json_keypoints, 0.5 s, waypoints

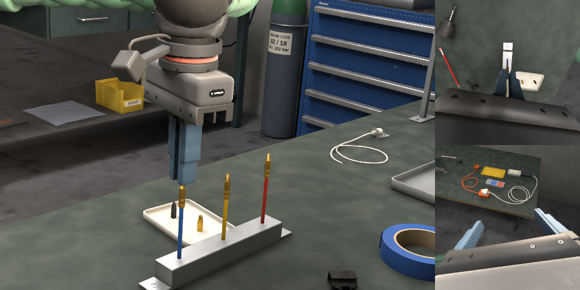R 869 -27 1157, 38 68 -63, 92 -31 22, 110. L 621 792 941, 0 0 -100, -78 -63 0, 7. Camera 1296 868 1220, -94 -5 -34, -8 99 6
{"right": {"points": [823.0, -107.8, 1232.3, 808.7, -6.1, 1142.4, 928.8, -47.1, 1171.0]}, "left": {"points": [621.9, 792.3, 1061.2, 611.0, 783.5, 941.3, 631.9, 800.5, 941.1]}}

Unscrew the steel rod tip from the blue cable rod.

{"right": {"points": [823.1, -107.9, 1232.2, 808.9, -6.2, 1142.3, 928.9, -47.1, 1171.0]}, "left": {"points": [621.2, 792.1, 1060.6, 618.8, 782.8, 940.6, 624.4, 802.0, 940.6]}}
